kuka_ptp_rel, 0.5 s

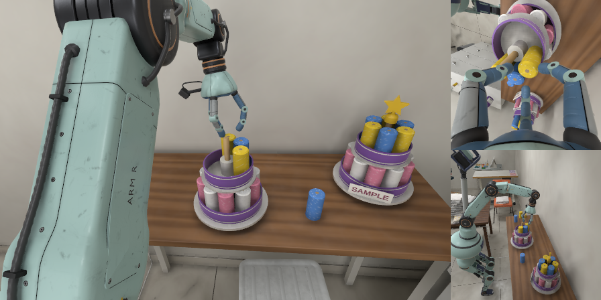R joints 5 26 70 -9 88 12, 496 -88 246, -24 -15 -96, 94 -29 -19, 48, tips 0 -32 146, 28 16 146, -28 16 147. Torso joints 251. Base. Camera -82 -164 559, 83 12 -55, 10 -99 -7

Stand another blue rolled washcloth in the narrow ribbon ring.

PTP_REL {A1 5.30, A2 -4.23, A3 3.79, A4 -1.67, A5 -3.07, A6 -14.36}
GRIP(52.8)
SET_thumb({thumb_x 0.0, thumb_y -2.2, thumb_z 0.6})
SET_index({index_x 2.4, index_y 1.4, index_z 0.2})
SET_middle({middle_x -2.0, middle_y 1.8, middle_z 0.1})
